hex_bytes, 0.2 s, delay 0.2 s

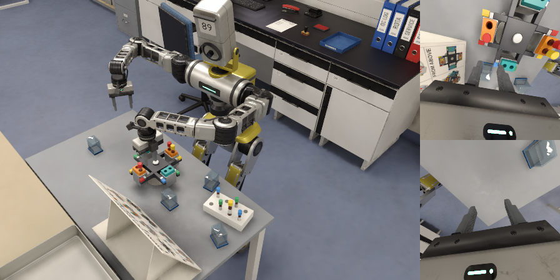R -393 1029 1467, 0 100 0, -95 0 -30, 62. L -220 1021 1091, -1 100 0, 73 0 68, 33. Base. Camera 1202, 1 64 77, 100 -2 0

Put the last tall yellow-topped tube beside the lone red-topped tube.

8008008008008008006F85EA8DC8437FD7F7819B39800800800
